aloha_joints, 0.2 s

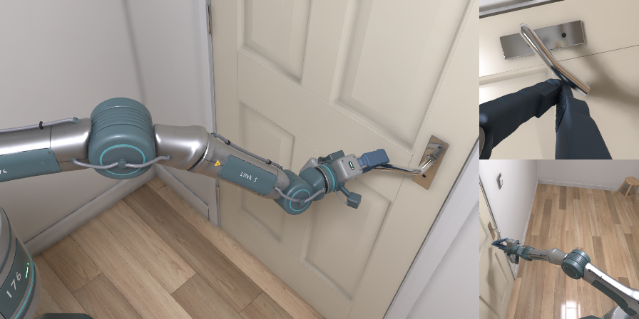R joints -12 80 50 -25 -41 -43, 952 259 991, 88 46 -5, -26 39 -88, 0. Torso joints 265. Camera 631 -477 1782, -1 67 -74, 100 1 0
[-0.202, 1.403, 0.881, -0.439, -0.711, -0.759, 0.00, 0.265]

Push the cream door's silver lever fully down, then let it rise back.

[-0.196, 1.432, 0.838, -0.460, -0.689, -0.735, 0.00, 0.265]
